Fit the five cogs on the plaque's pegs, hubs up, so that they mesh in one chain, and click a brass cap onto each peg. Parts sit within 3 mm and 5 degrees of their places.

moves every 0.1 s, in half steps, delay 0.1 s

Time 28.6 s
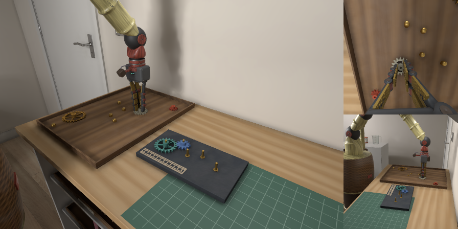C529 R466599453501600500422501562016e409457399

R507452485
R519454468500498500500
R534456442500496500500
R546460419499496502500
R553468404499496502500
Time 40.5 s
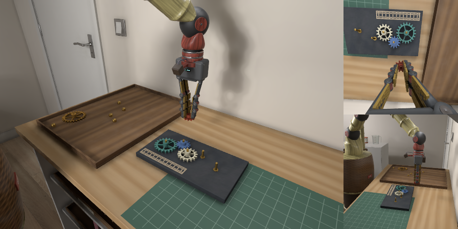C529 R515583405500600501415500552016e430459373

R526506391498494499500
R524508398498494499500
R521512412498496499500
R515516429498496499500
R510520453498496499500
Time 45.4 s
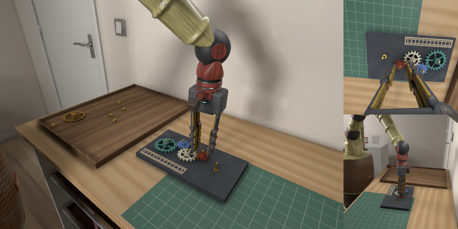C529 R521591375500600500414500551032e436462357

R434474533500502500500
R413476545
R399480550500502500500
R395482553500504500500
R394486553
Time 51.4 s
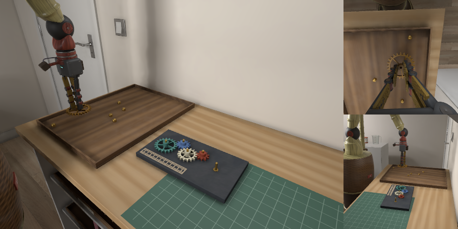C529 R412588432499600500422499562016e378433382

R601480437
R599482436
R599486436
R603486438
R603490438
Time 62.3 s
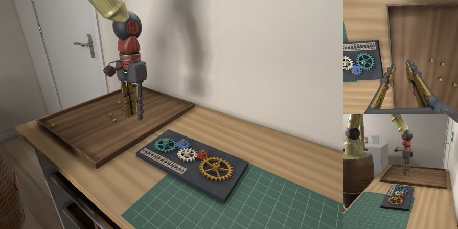C529 R463586416501600500421501561032e402441375

R414512566
R421516560
R435518550502500501500
R447522539
R466520525
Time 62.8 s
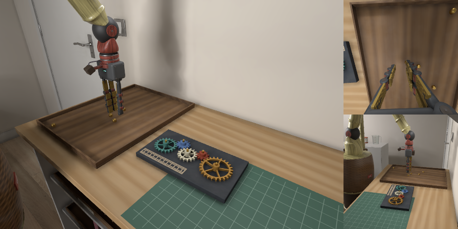C529 R444591431501600500422501562032e395442384

R482520511
R495510503
R498502499
hold
hold
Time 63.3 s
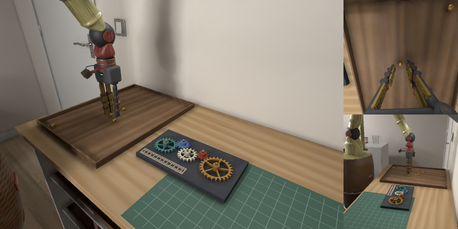C529 R442595433500600500422500562032e395443386

hold
hold
R501498496
R502498494
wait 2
R499498496
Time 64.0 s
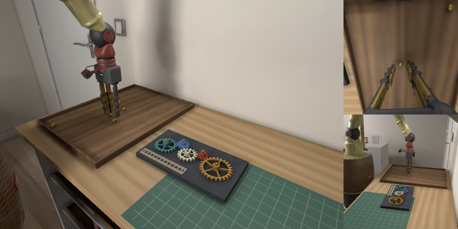C529 R442595432500600500422500562032e395443386

R499504496
R500512494
R499522496
R499528496
R499524497
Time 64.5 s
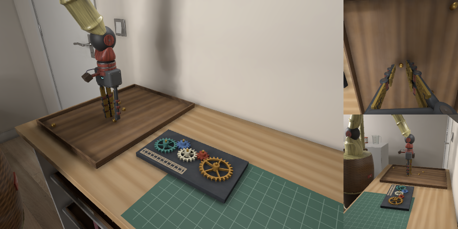C529 R442599432500600500422500562032e397446388

R499516497
hold
hold
hold
hold
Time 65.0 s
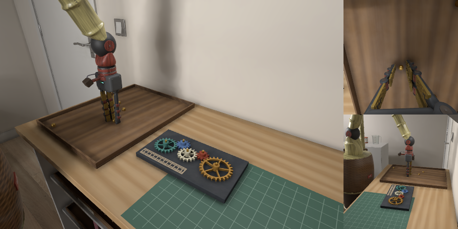C529 R442602432500600500422500562032e398447388

R501498498500500500468
hold
hold
hold
hold
hold
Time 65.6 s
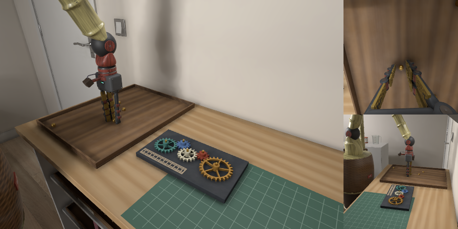C529 R442602432500600500422500562030e398447389

hold
hold
hold
hold
R499494497
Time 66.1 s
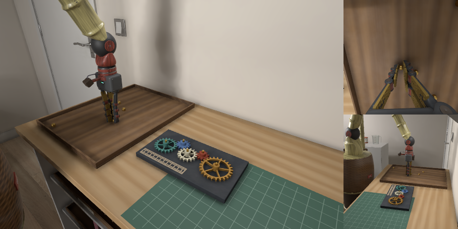C529 R442602432500600500422500562014e398447389

R499476497
R501458496
R504450493
R511454487
R530454472
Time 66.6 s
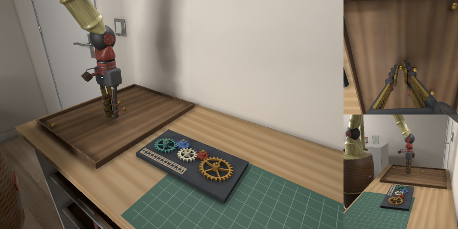C529 R442595431500600500422500562014e395443385

R550450458
R567456440
R575464433
R581474428
R583482429
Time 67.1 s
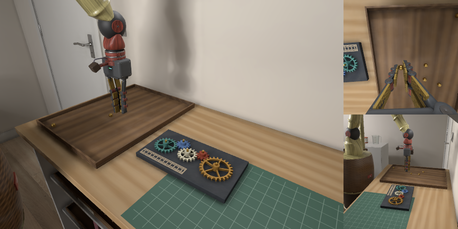C529 R458585418499600501422499562014e400439375

R584490427
R584494427
R584498425
R584504427
R578512431
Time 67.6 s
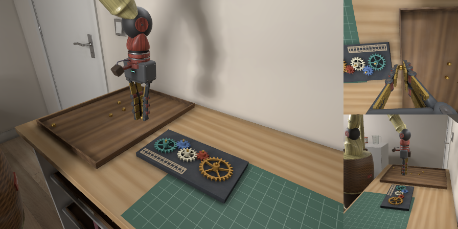C529 R479583400499600500422499562014e411443366

R568516441
R554522453
R537526466
R519524481
R506518494
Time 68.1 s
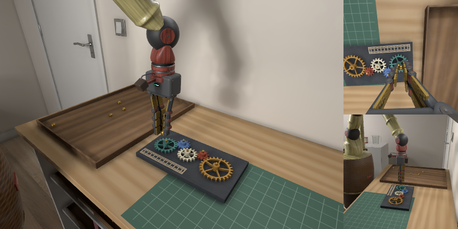C529 R493588387499600500422499562014e419449363

R498510499
hold
hold
hold
hold
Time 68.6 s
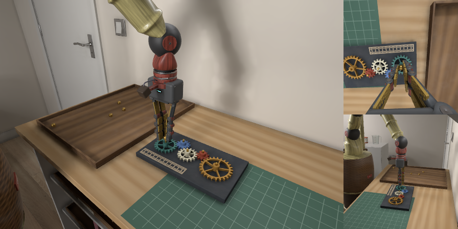C529 R494591387500600500422500562014e421450363

hold
R497496501
R495496503
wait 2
R498496499
hold
R499500502
R501502503
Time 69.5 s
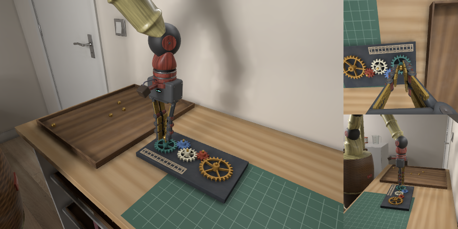C529 R494591387500600500422500562014e421450363

R499504502
R499504502
R497506501
R498506499
R496504499
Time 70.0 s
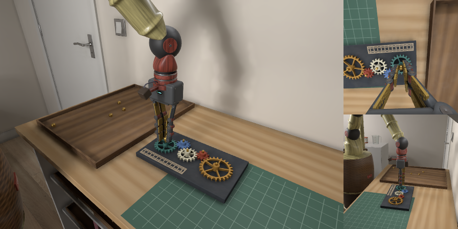C529 R495593388500600500422500562014e422452364

hold
R498498499
hold
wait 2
R498502499
R498506499
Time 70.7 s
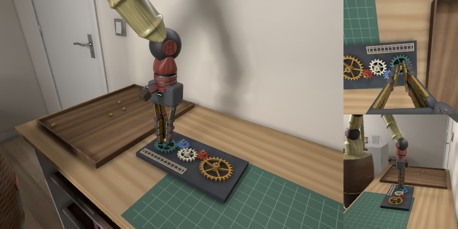C529 R495594388500600500422500562014e422452364

R498508499
R498510499
hold
hold
R496500499
R496494499
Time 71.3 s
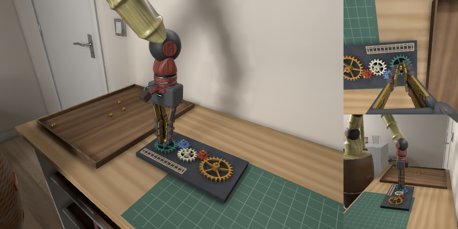C529 R495595388500600500422500562013e423453364

R496492499
hold
hold
hold
hold
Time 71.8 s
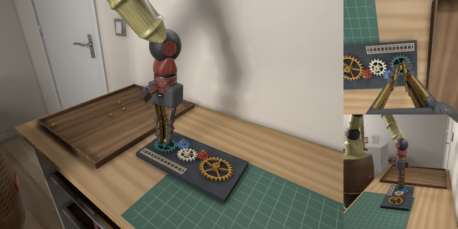C529 R495595388500600500422500562013e422452364

R498496499
hold
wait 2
R498496499500500500518
hold
hold
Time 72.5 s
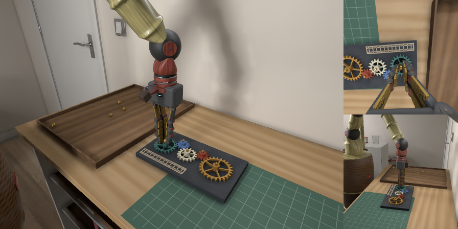C529 R495595388500600500422500562014e423452364

hold
hold
hold
R497490501
R498474499
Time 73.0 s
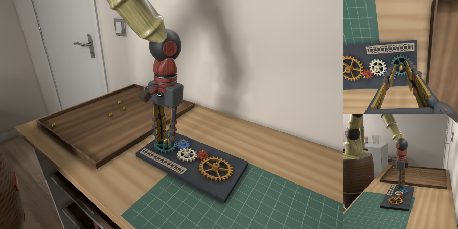C529 R495595388500600500422500562032e423452364

R495462503
R487464508
R471470522
R455476540
R440480554
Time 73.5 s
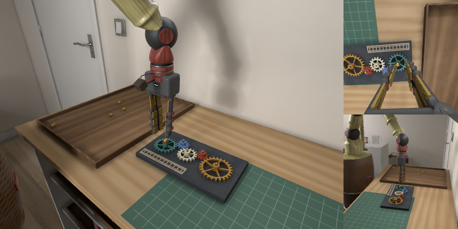C529 R490587392500600500422500562032e417447365

R427484566
R419486570
R419490572
R421492573
R421498573
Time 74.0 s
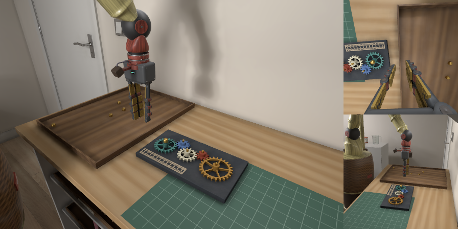C529 R471585410501600499422501562032e405442373

R419500570
R419502570
R419504570
R419508570
R425512567
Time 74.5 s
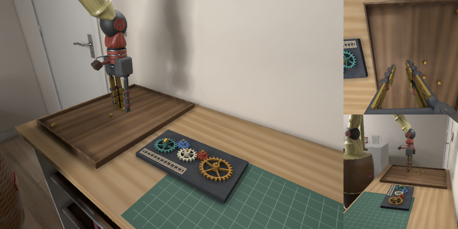C529 R450586429501600499422501562032e396441382

R431516561
R440520554
R452522541
R467522529
R481520513
